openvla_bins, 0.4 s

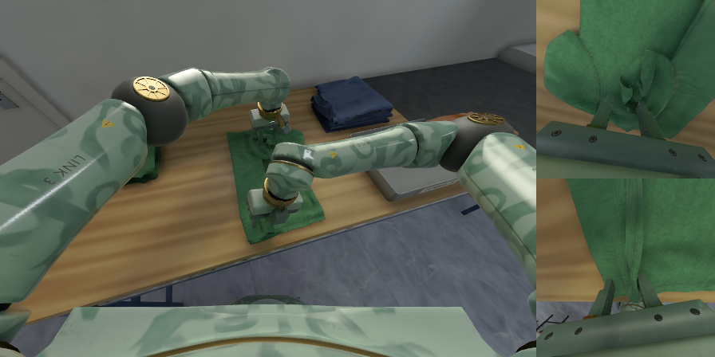R -11 110 462, -25 62 75, 93 -7 36, 40. L -1 -145 635, -5 41 91, -96 24 -15, 40. Base. Head 0 55. Camera 471, 0 -57 -82

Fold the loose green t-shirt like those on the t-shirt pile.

134 117 115 133 139 121 99 133 118 116 130 134 124 105 128 128 128 128 128
